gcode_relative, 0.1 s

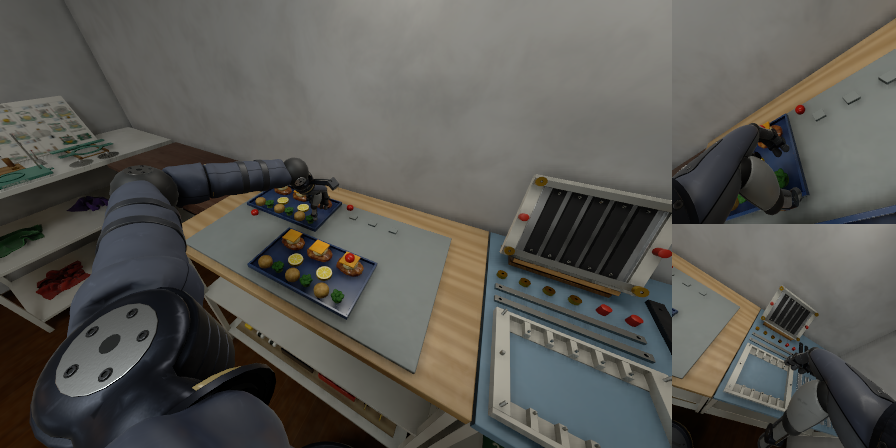R 334 -152 370, 0 0 -100, 100 0 0, 96, tips 15 -12 123, 21 106 124, 4 106 125, -13 107 122, -28 104 102. L 565 519 87, 0 -1 -100, -94 -35 1, 54, tips 15 -12 124, 24 -81 126, 6 -81 125, -10 -40 66, -21 -39 60. Base. Camera 115 56 560, 59 50 -64, 65 -76 0

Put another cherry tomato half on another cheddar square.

T2 G91 G1 X23.5 Y-0.3 Z-2.9 A0.1 B0.0 C1.4 S54.3
